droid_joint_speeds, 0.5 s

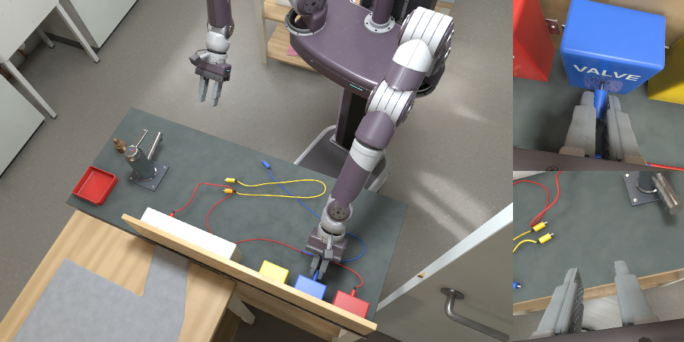R joints 28 30 6 138 131 36 8, 433 -277 186, 62 17 -76, 25 -97 -1, 34. L joints 9 33 77 31 102 -5 85, 611 291 57, 59 18 -79, 29 -96 0, 13. Torso joints 803. Base. Camera 828 396 1163, -28 -36 -89, -66 75 -9

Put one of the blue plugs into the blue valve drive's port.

[-0.01, 0.01, 0.00, -0.01, 0.00, -0.01, 0.01, 0.64, 0.02, 0.16, -0.24, 0.07, 0.03, 0.02, -0.04, 1.00, 0.000, 0.000, 0.000, 0.000]
